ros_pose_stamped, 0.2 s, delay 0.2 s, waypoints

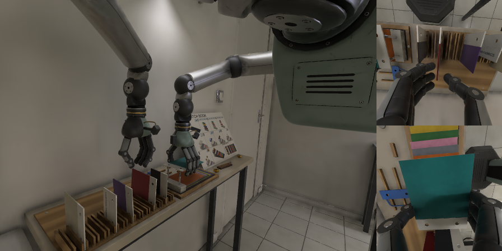R 487 -32 902, 0 0 -100, -100 -2 0, 83, tips 0 -52 145, 23 48 146, 0 48 146, -23 48 146. L 523 147 957, 0 -1 -100, -2 100 -1, 16, tips 0 18 145, 23 -16 146, 0 -16 146, -23 -16 146. Base. Camera 28 496 1166, 63 -77 -14, -77 -64 5
right_pose: {position: {x: 0.4872, y: -0.0321, z: 0.9019}, orientation: {x: -0.713, y: 0.702, z: 0.002, w: 0.001}}
right_gripper: {position: 0.0828}
right_thumb: {thumb_x: 0.0000, thumb_y: -0.0524, thumb_z: 0.1446}
right_index: {index_x: 0.0230, index_y: 0.0477, index_z: 0.1462}
right_middle: {middle_x: 0.0000, middle_y: 0.0480, middle_z: 0.1462}
right_ring: {ring_x: -0.0230, ring_y: 0.0485, ring_z: 0.1463}
left_pose: {position: {x: 0.5226, y: 0.1474, z: 0.9568}, orientation: {x: -0.008, y: 1.000, z: -0.004, w: 0.000}}
left_gripper: {position: 0.0165}
left_thumb: {thumb_x: 0.0000, thumb_y: 0.0180, thumb_z: 0.1448}
left_index: {index_x: 0.0230, index_y: -0.0165, index_z: 0.1464}
left_middle: {middle_x: 0.0000, middle_y: -0.0162, middle_z: 0.1465}
left_ring: {ring_x: -0.0230, ring_y: -0.0160, ring_z: 0.1463}
base: {forward: 0.0000, left: 0.0000, turn_left: 0.000}

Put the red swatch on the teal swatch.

right_pose: {position: {x: 0.4887, y: -0.0304, z: 0.8940}, orientation: {x: -0.714, y: 0.700, z: 0.003, w: 0.001}}
right_gripper: {position: 0.0682}
right_thumb: {thumb_x: 0.0000, thumb_y: -0.0281, thumb_z: 0.1432}
right_index: {index_x: 0.0230, index_y: 0.0352, index_z: 0.1465}
right_middle: {middle_x: 0.0000, middle_y: 0.0347, middle_z: 0.1464}
right_ring: {ring_x: -0.0230, ring_y: 0.0362, ring_z: 0.1465}
left_pose: {position: {x: 0.5233, y: 0.1451, z: 0.9476}, orientation: {x: -0.008, y: 1.000, z: -0.007, w: 0.000}}
left_gripper: {position: 0.0168}
left_thumb: {thumb_x: 0.0000, thumb_y: 0.0181, thumb_z: 0.1445}
left_index: {index_x: 0.0230, index_y: -0.0164, index_z: 0.1462}
left_middle: {middle_x: 0.0000, middle_y: -0.0166, middle_z: 0.1463}
left_ring: {ring_x: -0.0230, ring_y: -0.0153, ring_z: 0.1463}
base: {forward: 0.0000, left: -0.0004, turn_left: -0.001}
